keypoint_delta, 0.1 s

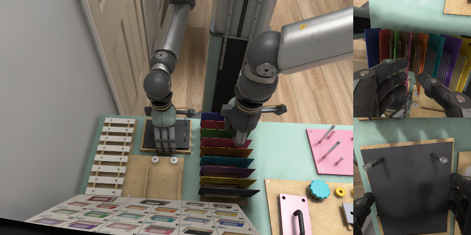R -40 756 471, 9 100 -3, -7 -3 -100, 112, tips 0 -67 145, 23 63 147, 0 63 147, -23 63 147. L 153 606 377, 1 99 12, -5 12 -99, 15, tips 0 17 145, 23 -15 147, 0 -15 147, -23 -15 146. Base. Camera 783, -1 82 58, 100 2 0

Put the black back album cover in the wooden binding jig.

R498500500498499485500500515t500509502i500495501m500495501r500495501 L500500500500500496500499505t500500500i500500500m500500500r500499500 B500500500
